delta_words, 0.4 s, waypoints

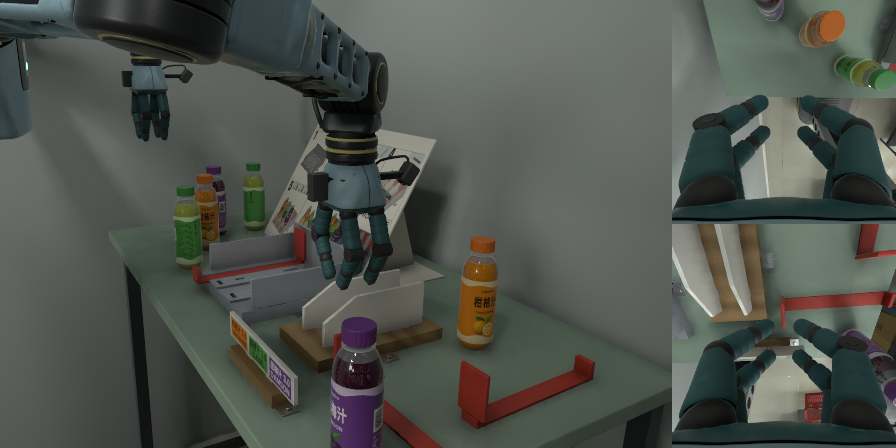R 20 244 664, 1 100 1, 46 0 -89, 18, tips 19 -17 131, 19 17 131, -19 17 131, -19 -17 131. L -379 149 1210, 0 100 0, 50 0 -86, 30, tips 19 23 131, 19 -23 131, -19 -23 131, -19 23 131. Base. Camera 397, 0 27 96, 100 -1 0

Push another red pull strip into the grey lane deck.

R down 89 away 3 ccw 3 close 1i500500500m500500500r500500500 L right 0 open 1t500499500i500500500m500500500r500500500 B500500500
